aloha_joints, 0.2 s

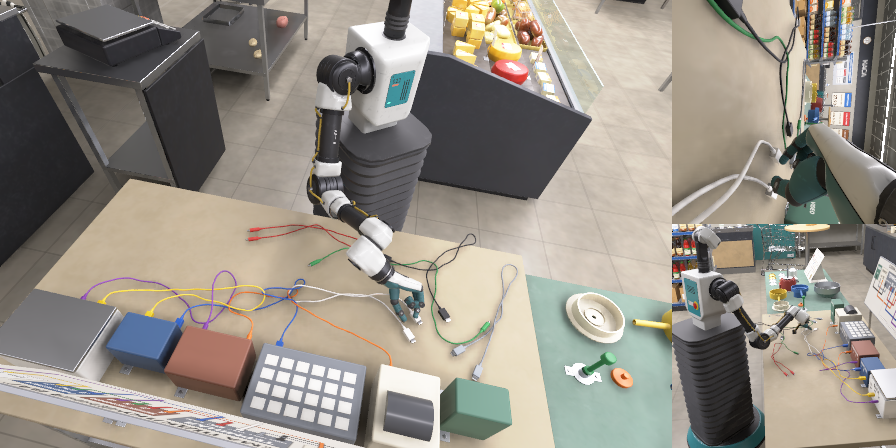R joints 18 15 97 47 -66 -95, 586 -239 25, 70 -12 -71, 17 99 0, 9, tips 15 29 124, 15 64 125, 6 43 74, -10 40 66, -22 39 60. Torso joints 328. Base. Camera 865 -683 910, -55 36 -75, 47 88 7
[0.321, 0.263, 1.689, 0.822, -1.148, -1.657, 0.09, 0.015, 0.029, 0.124, 0.015, 0.064, 0.125, 0.006, 0.043, 0.074, -0.010, 0.040, 0.066, -0.022, 0.039, 0.060, 0.328, 0.000, 0.000, 0.000]

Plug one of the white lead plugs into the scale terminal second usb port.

[0.321, 0.263, 1.687, 0.821, -1.148, -1.658, 0.09, 0.015, 0.029, 0.124, 0.016, 0.064, 0.126, 0.006, 0.043, 0.074, -0.010, 0.040, 0.066, -0.021, 0.039, 0.060, 0.328, 0.000, 0.000, 0.000]
